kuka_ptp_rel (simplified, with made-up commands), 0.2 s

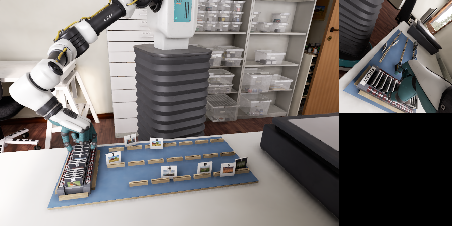R joints 3 57 74 95 -83 -92, 334 -501 78, 0 1 -100, 27 96 1, 35, tips 15 12 124, 15 81 126, 7 43 70, -10 41 62, -22 40 56. Torso joints 388. Base. Camera 999 -535 460, -82 42 -39, 45 89 2

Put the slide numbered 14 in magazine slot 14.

PTP_REL {A1 3.17, A2 -4.73, A3 5.54, A4 -6.23, A5 -0.57, A6 8.52}
GRIP(35.5)
SET_middle({middle_x 0.0, middle_y 0.0, middle_z 1.0})
SET_ring({ring_x 0.0, ring_y -0.6, ring_z 1.5})
